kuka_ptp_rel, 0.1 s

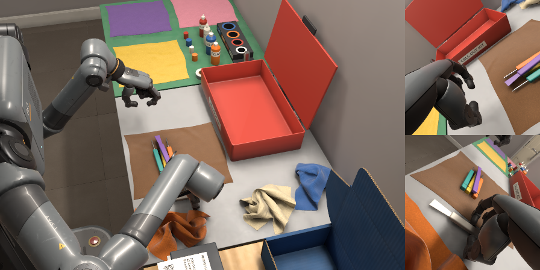R joints 33 72 -45 120 97 -56 -44, 473 -168 4, 1 0 -100, 8 100 0, 11, tips 18 27 107, 26 66 109, 6 44 75, -13 40 67. L joints -9 -8 -32 144 -26 -102 11, 403 140 94, 2 -1 -100, -100 -1 -2, 13, tips 17 -26 108, 26 -67 109, 6 -44 74, -13 -41 67. Torso joints 580. Base. Camera 300 -844 971, 20 67 -72, 96 -28 1

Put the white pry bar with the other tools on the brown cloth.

R: PTP_REL {A1 -0.18, A2 -0.01, A3 -0.12, A4 0.09, A5 -0.20, A6 0.19, A7 0.00}
L: GRIP(12.8)
